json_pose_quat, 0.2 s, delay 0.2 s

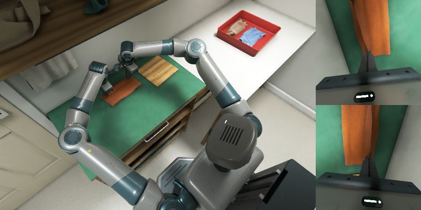R 776 -90 39, 21 -1 -98, 98 -1 21, 3. L 761 93 38, 21 -1 -98, -98 1 -21, 2. Base. Camera 101 275 903, 38 -36 -85, -68 -74 0
{"right": {"position": [0.776, -0.090, 0.039], "rotation": [0.077, 0.705, 0.701, 0.074], "gripper": 0.003}, "left": {"position": [0.761, 0.093, 0.038], "rotation": [0.075, -0.700, 0.706, -0.078], "gripper": 0.002}, "base": [0.000, 0.000, 0.000]}

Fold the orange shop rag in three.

{"right": {"position": [0.781, -0.091, 0.029], "rotation": [0.025, 0.709, 0.705, 0.020], "gripper": 0.006}, "left": {"position": [0.768, 0.093, 0.030], "rotation": [0.023, -0.704, 0.710, -0.024], "gripper": 0.003}}
